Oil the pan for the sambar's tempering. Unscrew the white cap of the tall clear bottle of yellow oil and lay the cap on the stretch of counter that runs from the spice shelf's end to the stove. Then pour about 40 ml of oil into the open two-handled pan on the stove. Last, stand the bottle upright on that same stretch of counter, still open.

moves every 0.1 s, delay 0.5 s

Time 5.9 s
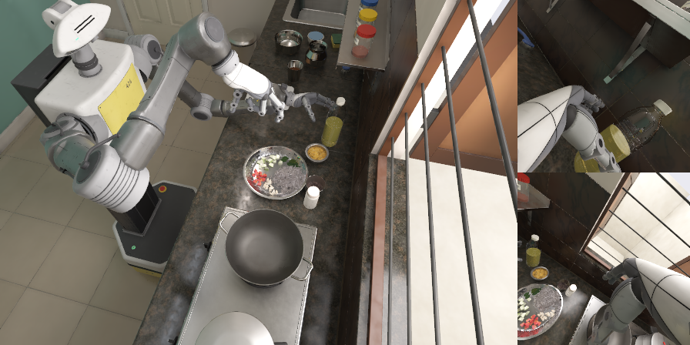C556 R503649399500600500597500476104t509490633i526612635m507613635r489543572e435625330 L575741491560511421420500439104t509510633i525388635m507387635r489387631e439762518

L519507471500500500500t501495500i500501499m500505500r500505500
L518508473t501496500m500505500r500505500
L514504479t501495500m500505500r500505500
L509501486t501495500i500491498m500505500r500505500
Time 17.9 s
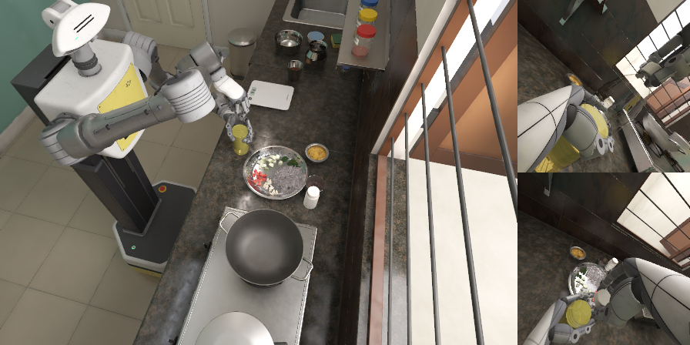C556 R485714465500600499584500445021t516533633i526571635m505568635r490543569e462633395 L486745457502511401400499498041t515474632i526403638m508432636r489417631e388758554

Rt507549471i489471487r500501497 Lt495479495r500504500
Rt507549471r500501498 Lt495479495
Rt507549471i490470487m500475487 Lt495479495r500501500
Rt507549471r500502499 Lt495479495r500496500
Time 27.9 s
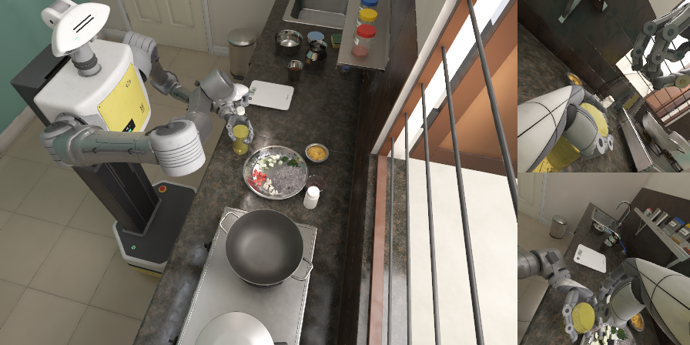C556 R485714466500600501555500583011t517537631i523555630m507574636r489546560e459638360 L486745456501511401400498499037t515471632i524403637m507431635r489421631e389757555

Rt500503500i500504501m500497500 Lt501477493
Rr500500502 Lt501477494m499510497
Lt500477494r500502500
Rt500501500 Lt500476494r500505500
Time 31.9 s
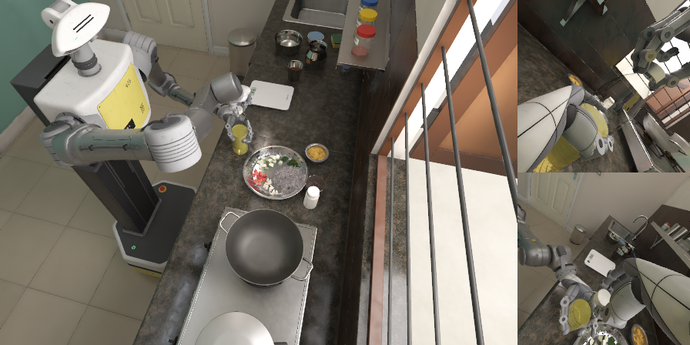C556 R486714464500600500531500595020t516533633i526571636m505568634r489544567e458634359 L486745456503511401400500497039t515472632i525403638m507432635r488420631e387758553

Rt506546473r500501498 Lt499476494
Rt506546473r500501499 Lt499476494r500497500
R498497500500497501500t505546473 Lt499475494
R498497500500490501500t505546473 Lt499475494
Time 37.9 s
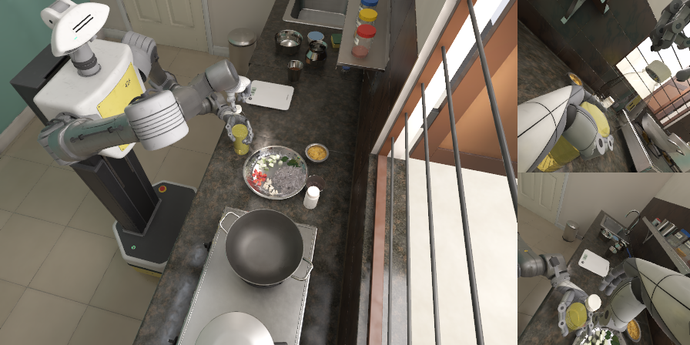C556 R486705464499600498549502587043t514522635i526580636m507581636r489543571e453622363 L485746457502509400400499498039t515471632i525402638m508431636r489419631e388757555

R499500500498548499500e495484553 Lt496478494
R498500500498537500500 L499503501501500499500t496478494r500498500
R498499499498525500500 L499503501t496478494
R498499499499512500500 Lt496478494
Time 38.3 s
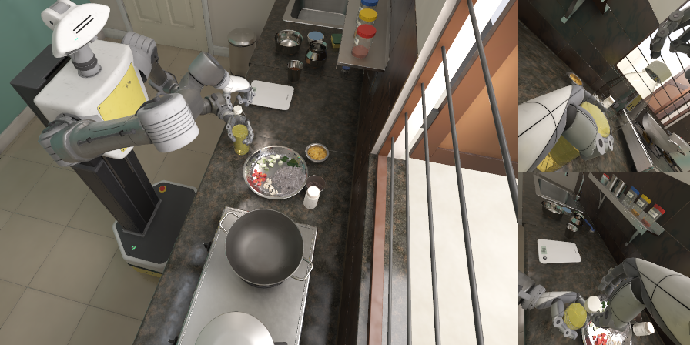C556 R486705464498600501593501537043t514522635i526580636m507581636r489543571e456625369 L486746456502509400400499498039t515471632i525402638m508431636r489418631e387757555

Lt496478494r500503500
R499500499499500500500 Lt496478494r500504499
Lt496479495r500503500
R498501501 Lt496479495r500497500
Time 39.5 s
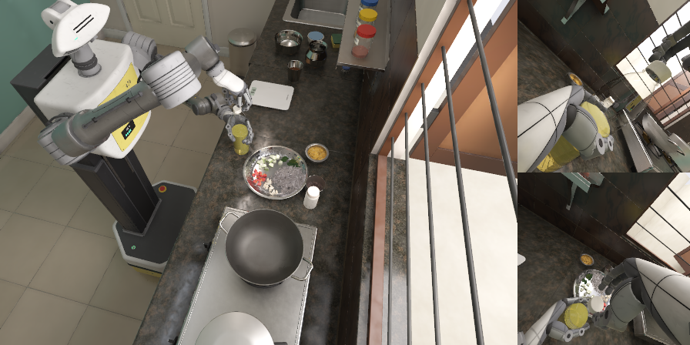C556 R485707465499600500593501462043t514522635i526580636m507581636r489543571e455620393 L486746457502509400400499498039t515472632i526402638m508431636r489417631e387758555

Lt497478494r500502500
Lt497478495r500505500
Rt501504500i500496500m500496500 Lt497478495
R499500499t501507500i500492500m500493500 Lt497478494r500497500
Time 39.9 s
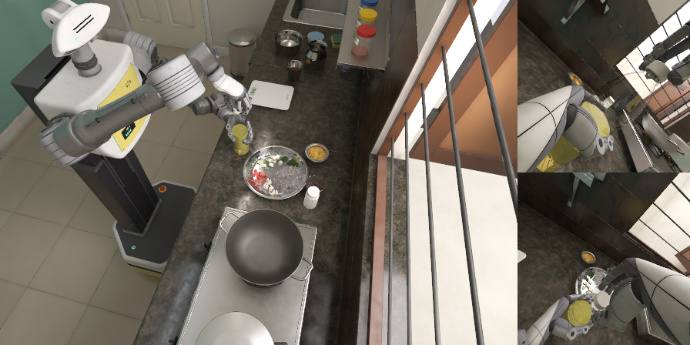C556 R484712466499600500593501462043t514522635i526580636m507581636r489543571e457623395 L486746456502509400400499498039t515472632i526402638m508431636r489420631e387758554

Ri500490500m500490500 Lt497478494
Rt501506500i500494500m500494500 Lt497478494
Rt501505500m500494500 Lt497478494r500503500
Rt500506498i499496499m500496498 Lt497478494r500505499
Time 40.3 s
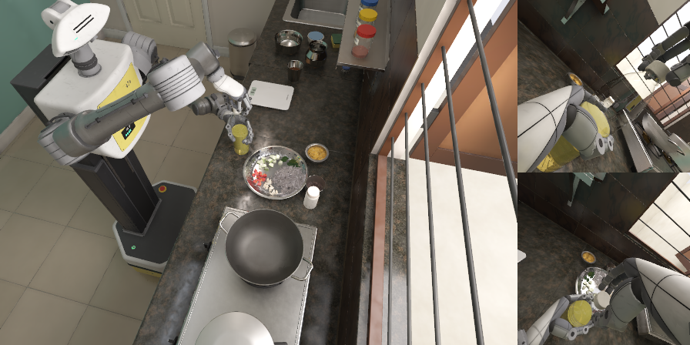C556 R484712466499600500593501462043t514522635i526580636m507581636r489543571e457623395 L486746456502509400400499498039t515472632i526402638m508431636r489420631e387758555

Rt502522492i498487496m500488495r500500497 Lt497478494m498509497
Rt504535485i497480493m499482491 Lt497478495r500497500
Rt504534486r500500497 Lt497478495r500496501
Rt503534486i497480493m499482492r500500497 Lt497478494
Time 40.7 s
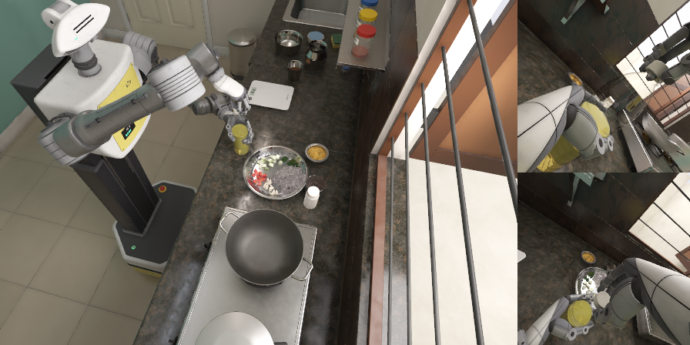C556 R485712466499600500593501462028t515528635i526572636m507572636r489543571e457623394 L486746457502509400400499498039t515472632i526402638m508431636r489417631e387757555

Rt503533486i497481493r500500497 Lt497477494r500503500
Rt503531487i497482494m500484493r500500497 Lt497478494
Rt502529489i498483494m500485494r500501497 Lt497478494r500503499
Rt502526490i498484495m500486494r500501497 Lt497478494r500497500
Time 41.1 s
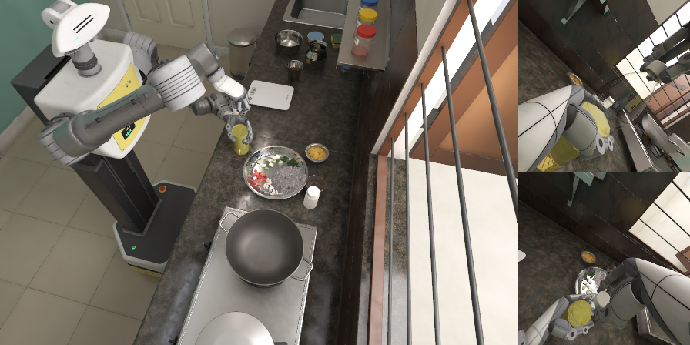C556 R485713466499600500593501462023t515532634i526571635m507571635r489544569e457623394 L486746457502509400400499498039t515472632i526402638m507431636r489420630e387758554

R499498499500497500500t501525491i498485495m500487495r500501497 Lt497478494
R499498499500492500500t501523492i498487496m500488495r500501497 Lt497478494
R499498499500486500500t501522493m500489496e501499487 Lt497478494r500503500
R499498499500480500500t501521493i498487496r500501499 Lt497478494r500505500
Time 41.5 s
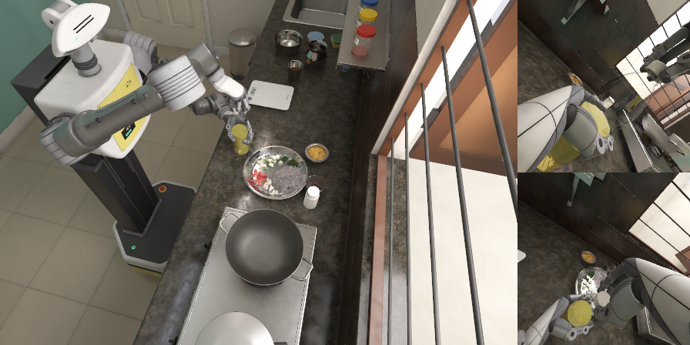C556 R485713466499600500593501462023t516532634i525571635m506571635r489544566e457623395 L486746457502509400400499498039t515472632i526402638m507431636r489420631e387758554

R498499500501475500500t501521493i498487496m500490496r500501499 Lt497478494r500504500
R498498500501470500500t501521493 Lt497478494r500497500
R499498499501469500500t501524491i498485495m500489495e501507467 Lt497478494
R499498499501471500500t501526491i497483495m500488495 Lt497478494
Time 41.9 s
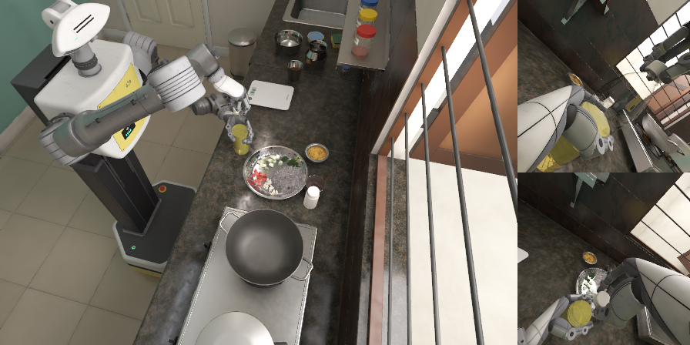C556 R485712466499600500594501467023t515531634i526571635m507571635r489545562e457623393 L486746457503509400400499497039t515472632i526402638m507431636r488417631e387758554

R498498500501478500500t501528490i497481494m500488495 Lt497479494r500502500
R498498500500488500500t501527490m500491496 Lt497478494r500505499
Rt501526491 Lt497478494r500504500
Rt501524491i498481494m500493497 Lt497478495r500497500
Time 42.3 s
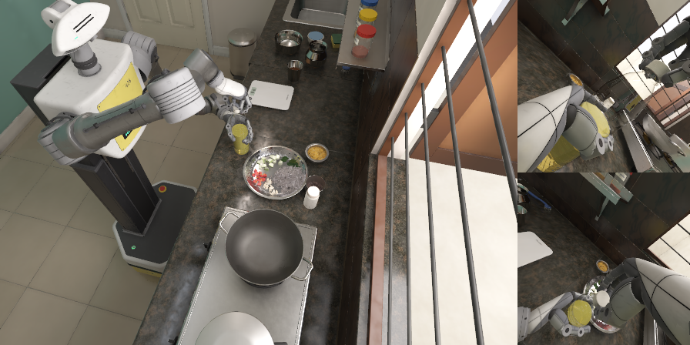C556 R484712466499600500600501500023t516532634i526571636m506570635r489546560e458625384 L486746457503509400400499497039t515472632i526402638m507431636r489420631e386757554

Rt500523492 Lt497478495
Rt500513496i499489497m500496498 Lt497478495
R499499500t500501500i500499500m500499500 Lt497478494r500503500
Rt500499500i500501500m500501500 Lt497478494r500505500
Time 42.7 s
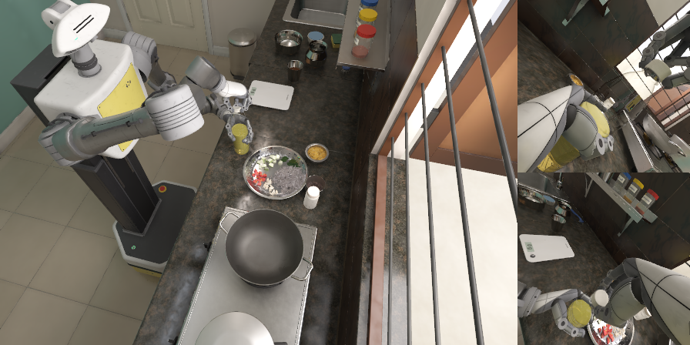C556 R485712465500600499595500530021t516533633i525573636m506567634r489546560e458627375 L486746457503509400400499497039t515472632i526402638m507431636r489420631e386758554

Lt497478494
Rt500500499i500501500m500501500 Lt497478495i499507501r500497500
Rt500500499m500501500 Lt497479495
Rt499496500i500504500m501505500 Lt497478495
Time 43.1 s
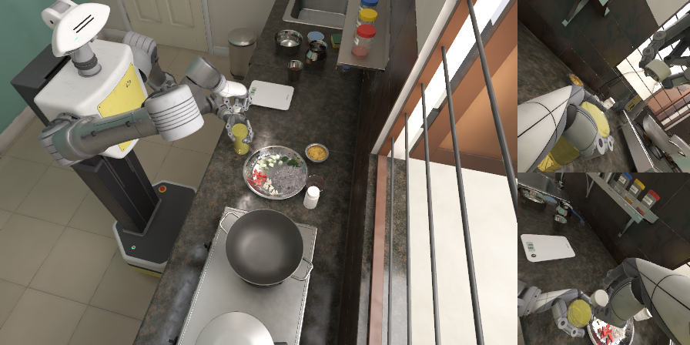C556 R485712465500600499595500531021t516532633i526573636m506567634r489546560e458627375 L486746457503509400400499496039t515472632i526402638m507431636r488417631e386758554

Rt499494501m501508500r500498505 Lt497478495r500502500
Rm501509500r500497507 Lt497478495r500505500
Ri500499499r500498508 Lt497478494
Rm500501500r500499506 Lt497478494r500497500
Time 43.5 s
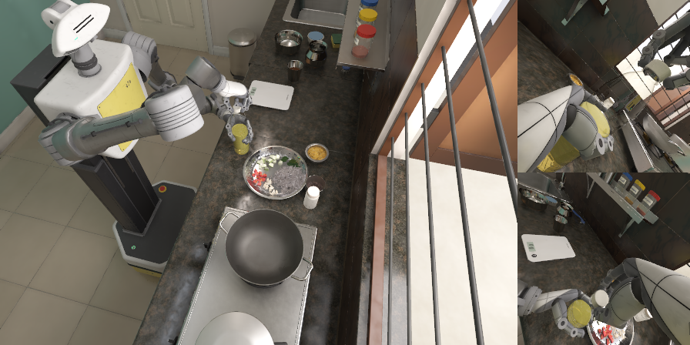C556 R485712465500600499595500531025t515530634i526575636m506569635r489546560e458627375 L486746457503509400400499497039t515472632i526402638m507431636r488420631e387757555

Rr500500504 Lt497478494
R498500499 Lt497479495
R498501499m500499501r500500501 Lt497479495r500502500
Rr500500501 Lt497479495r500505499
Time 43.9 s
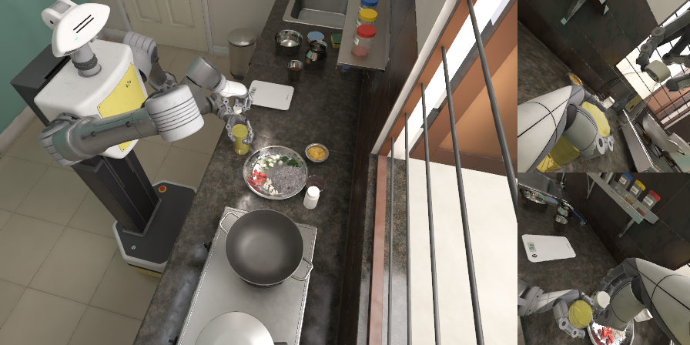C556 R485712466500600500595500531036t514525634i526579636m507576635r489544564e458627375 L486746457502509400400499498040t515472632i525401638m507431636r489420631e387757555

R499501500 Lt497478495m500508498
R499502500 Lt496478495r500498500
Lt496478494r500496501
R498501499 Lt496478494
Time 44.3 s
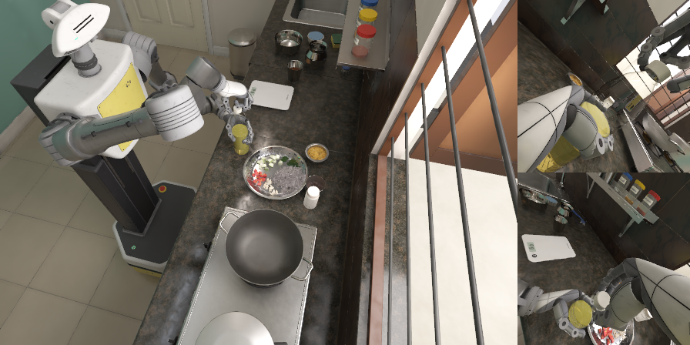C556 R484712466500600500595500531037t514524634i526577635m507577635r489543570e458627375 L486746457502509400400499498039t515472632i525401638m507431636r488417631e387757555

Lt496478494r500502500
R499500499 Lt496479494r500504499
Lt496479494m499509497
Lt496479495r500498500
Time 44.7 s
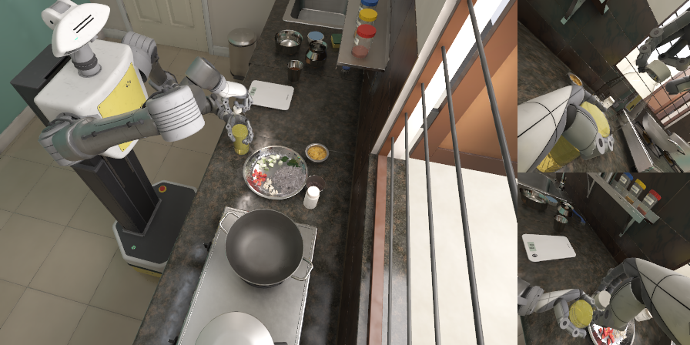C556 R484713466500600500595501531037t514524634i526577635m507577636r489543571e458628375 L486746457502509400400499498040t515472632i525401638m507431636r488420630e387757555

Lt496479495r500496501
Lt496479495r500497501
Lt496478494r500502500
R499497500 Lt496478494r500504499
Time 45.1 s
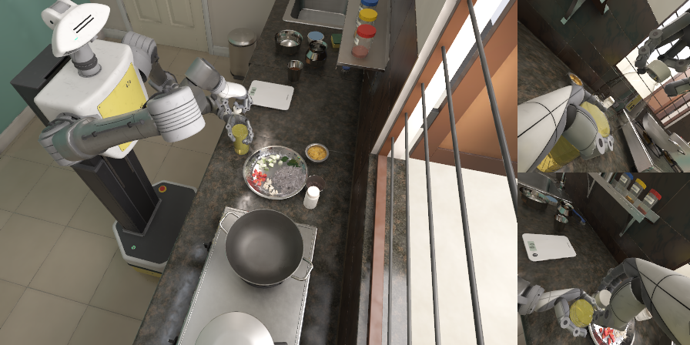C556 R484714466500600500595500531037t514524634i526577635m507577636r489543571e459628375 L486746457502509400400499498039t515472632i525401638m507431636r488419631e387757555

Lt496478495r500503499
Lt496479495r500498500
R499499500 Lt496479495
Lt496478494
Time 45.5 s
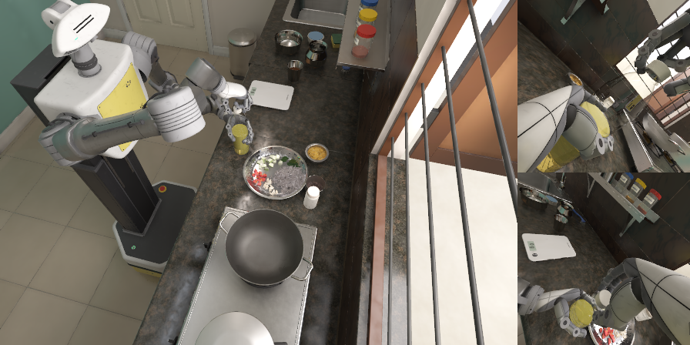C556 R484714466500600500595501531037t514524634i526577635m507577636r489543571e459628375 L486746457502509400400499498039t515472632i525401638m507431636r488417631e387757555

Lt496478495r500502500
R499499499t502513500m500486500 Lt496478495r500503500
Rt506535493m499479490 Lt496479495
Rm499479490 Lt496478494r500497500
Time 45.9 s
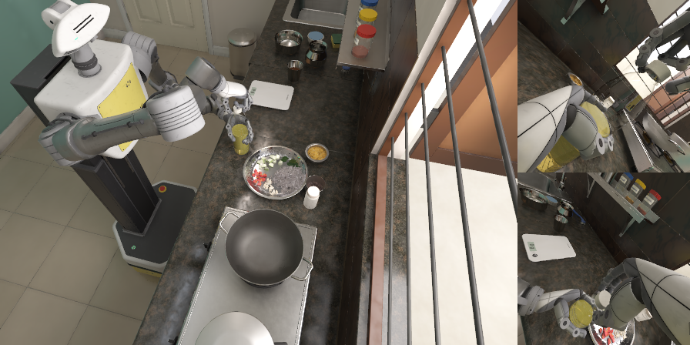C556 R484713466500600500595500531037t514524634i526577635m507577636r489543571e458628375 L486746457502509400400499498040t515472632i525401638m507431636r488420631e387757555

Rt508540486m499479490 Lt496478494
Rt509545479 Lt496478495
Rt509545477m499476490 Lt496479495r500504500
Rt509543478m499473489 Lt496479495
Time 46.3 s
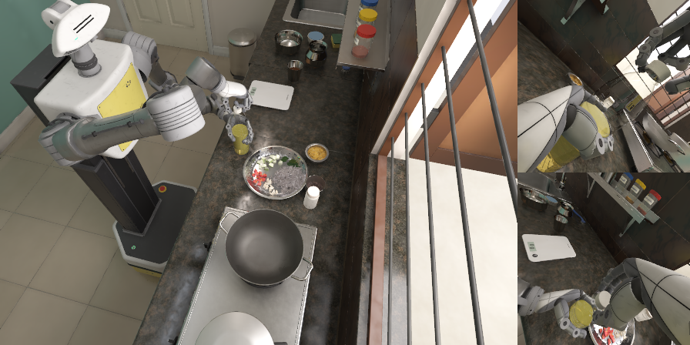C556 R484713466500600500595500531033t515526634i526577635m507575636r489543571e458627375 L486746457502509400400499498040t515472632i525401638m507431636r488420631e387757555

Rt509541479i500498500m499471488 Lt496479495
Lt495479495r500497500
Lt495479495r500496500
Lt495479495
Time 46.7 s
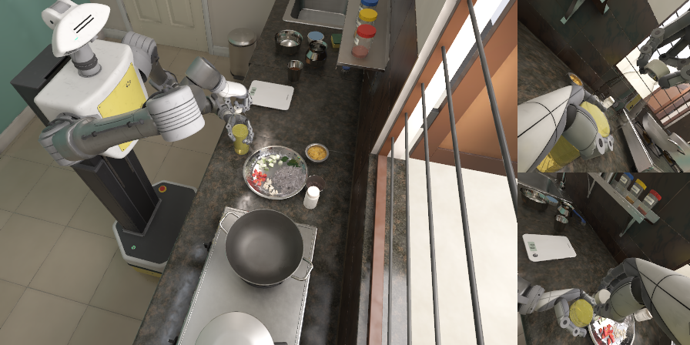C556 R484713466499600499595501531023t516537635i526577635m507576637r489543571e458627375 L486746457502509400400499498039t515472632i525401638m507431636r488417631e388757556

Lt495479495r500502500
Lt495479495r500505500
Rt501503497i500499500m500502500r499497506 Lt495479495
Rt496474497i500500501m500503500r498501511 Lt495479495r500497500
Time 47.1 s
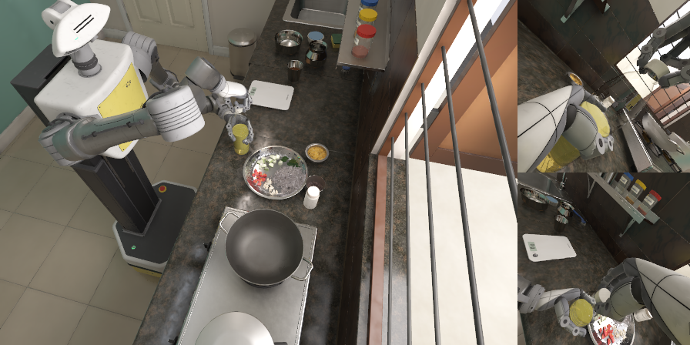C556 R484713466500600499595500531023t517539635i526579636m508577637r489543571e458627375 L486746457501509400400498499040t515472632i525401638m507431636r488420631e389757556

Ri499500500m500504500r498502511 Lt495479495
Rt497481497i500501500r499501510 Lt495478495m500508498
Rt498491500m500500499r500499507 Lt495478495i500508501r500502500
Rt500502502i500501500m499499499r501498507 Lt495478495r500505499
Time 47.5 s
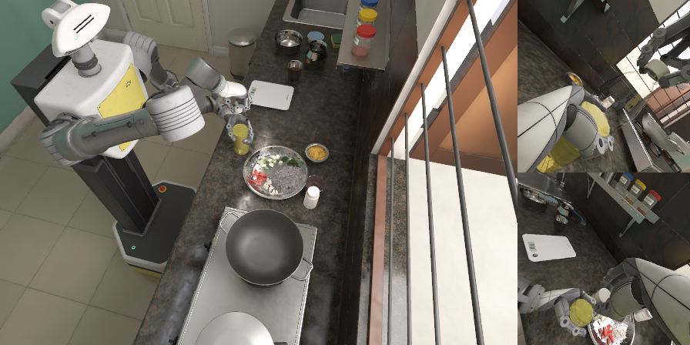C556 R484713466500600499595500531023t517539635i526579636m508577637r489543571e458627375 L486746457501509400400498499040t515472632i525401638m507431636r488420631e389757556

Rt501505503i499501500m499499499r501499507 Lt495478494
Rt501507501m499500499r500499507 Lt495478494m499509497r500498500
Rr500500507 Lt495478494r500496501
Rr500500507 Lt495479495r500497501
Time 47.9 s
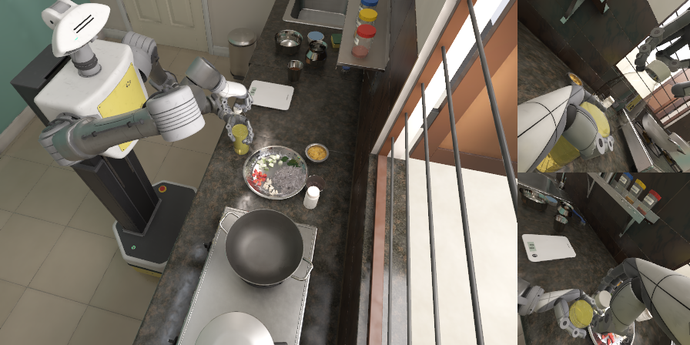C556 R484713466500600500595500531048t513516632i526579636m508581637r487544584e458627375 L486746457502509400400499498040t515472632i525401638m507431636r488417631e388757555

Rr500500507 Lt495479494r500502500
Rr500500507 Lt495479494r500504499
Rr500501507 Lt495479494r500502500
Rr501501507 Lt495479495r500497500
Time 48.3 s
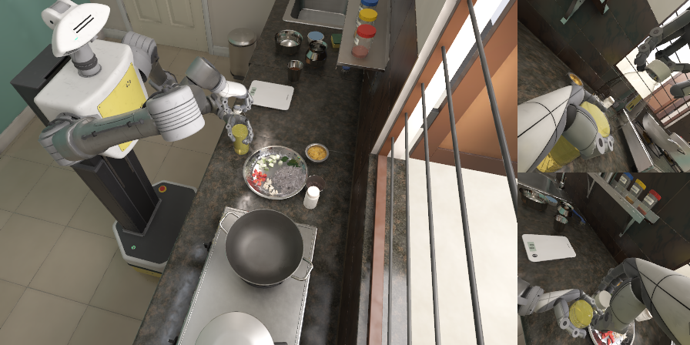C556 R484713466500600500595501531045t513519634i525580636m507580636r488541593e458627375 L486746457502510400400499498039t515472632i525402638m507431636r488420630e387757555

R500499500r501502507 Lt495479495
Rr500502507 Lt495479495
Rr500503507 Lt495479495r500504500
R499499500r499503507 Lt495479495
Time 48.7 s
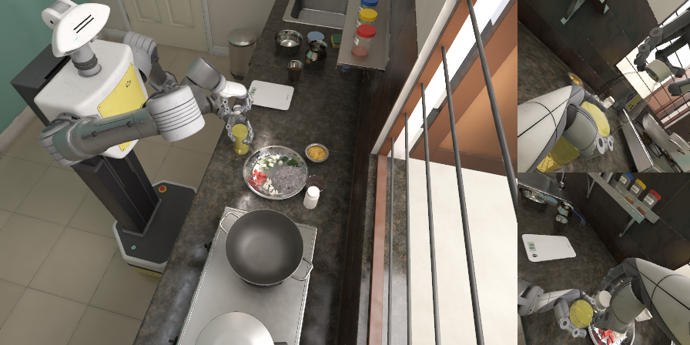C556 R484713466500600500595501531043t514521634i525580636m507580635r488541603e458627375 L486746457502509400400499498039t515471632i525402638m507431636r488420631e387757555

Rr500504506 Lt495479495
Rr500504506 Lt495479494r500497500
Rt502512501i500487500m500488500r500506507 Lt495479495r500496500
Ri501488501r500506506 Lt495479495
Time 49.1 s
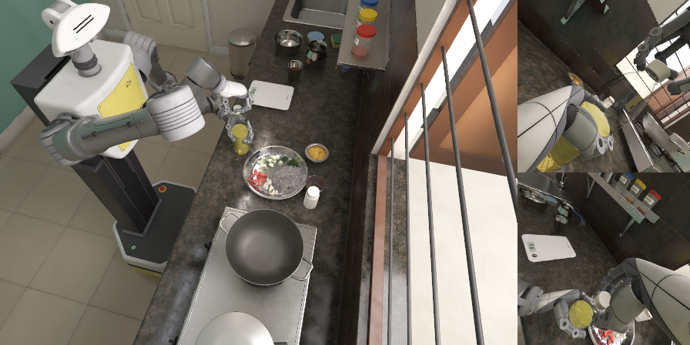C556 R485713466500600499595501531043t514521634i525580636m507580635r489544612e458627375 L486746457502509400400499498039t515472632i525402638m507431636r488417631e387757555

Ri500487500r500506506 Lt495479495r500502500
Rt501505500i499491499m500493499r500504504 Lt495479495r500505500
Rt502508499i498486497m500490498 Lt495479495
Rt502512497i498486496m499487496 Lt495478495r500497500
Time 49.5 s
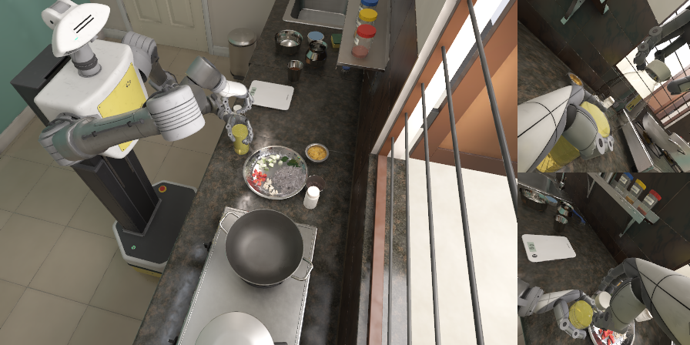C556 R485713466500600500595501531043t514521634i525580636m507580635r488548621e458627375 L486746457502509400400499498039t515472632i525402638m507431636r488420631e387757555

Rt503517495m499486494 Lt495478494
Rt504522493m499486493 Lt495478494m500508498
Rt505526492m500486493 Lt495478494r500502500
Rt506531490m500487493 Lt495479495r500505499
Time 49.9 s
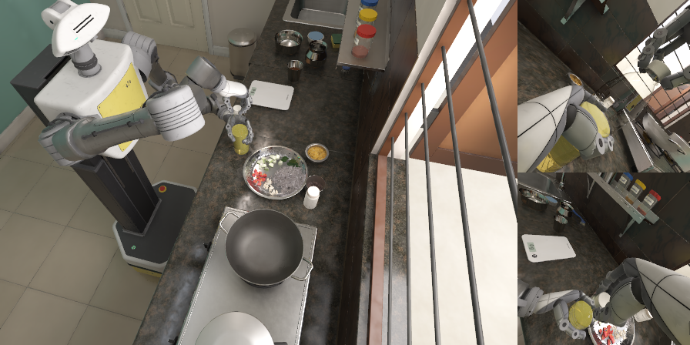C556 R485713466500600500595500531025t515529635i526568637m507572636r488556629e458627375 L486746457502510400400499498040t515472632i525402638m507431636r488420631e387757555

Lt495479494
Lt495479494r500498500
R499499499 Lt495479494r500496501
Rt502511499i498487496m500490499 Lt494479495m499509497r500497501
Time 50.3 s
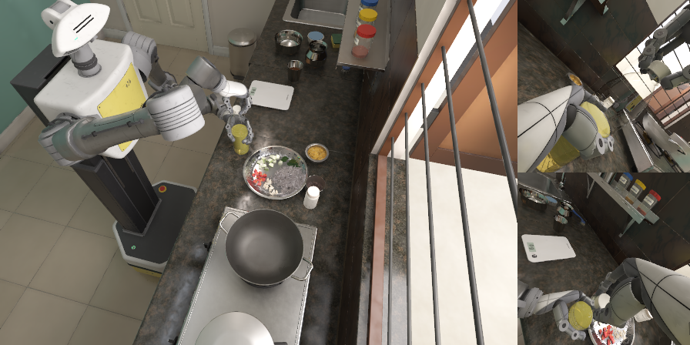C556 R485713466500600500595500531023t515528635i526565636m506568636r488556629e458627375 L485746457502510400400500497039t515472632i525402638m507431636r488417631e387758554

Rt502512499i498485495m500488499 Lt494479495r500502500
Ri498485496 Lt495479495r500504499
Rt503515498i498487496m500490498 L500503501t495479495r500502500
Rt503517497m500491498 Lt495478495m499508498r500497500
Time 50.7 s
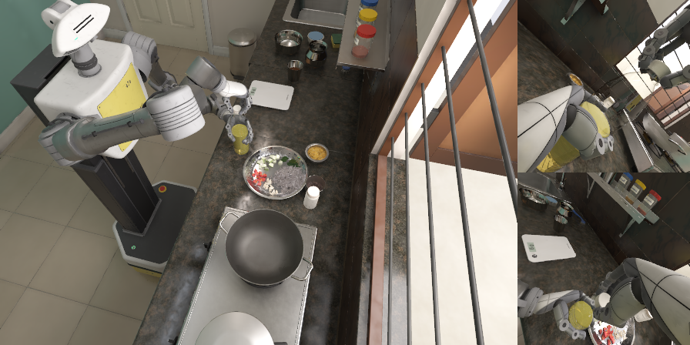C556 R485713466500600500595500531023t515530635i526567637m506570635r488556629e458628375 L486746457502510400400499498039t515472632i526402638m507431636r488420630e387758555

Lt495478495
Lt495478495
Lt495478494r500504500
Lt495478494
